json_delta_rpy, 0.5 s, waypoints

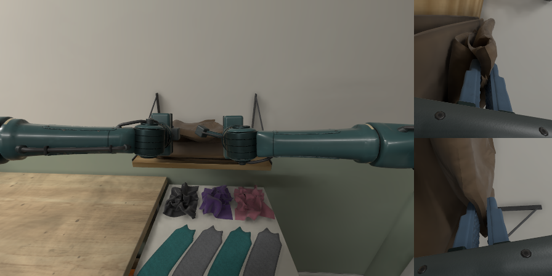R 632 -67 1025, 96 2 -26, 26 2 96, 10. L 642 122 1030, 97 1 -26, 26 -1 97, 8. Base. Head 0 23. Camera 122 0 1223, 92 0 -39, 0 -100 0

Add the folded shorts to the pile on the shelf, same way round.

{"right": {"position": {"x": -22.4, "y": -1.1, "z": -22.2}, "rotation": {"roll": 0.0, "pitch": 2.0, "yaw": 0.0}, "grip": 0.05}, "left": {"position": {"x": -22.1, "y": -1.3, "z": -22.7}, "rotation": {"roll": 0.1, "pitch": 2.2, "yaw": 0.4}, "grip": 0.06}, "base": {"forward": -0.1, "left": 0.2, "turn_left": 0.0}}
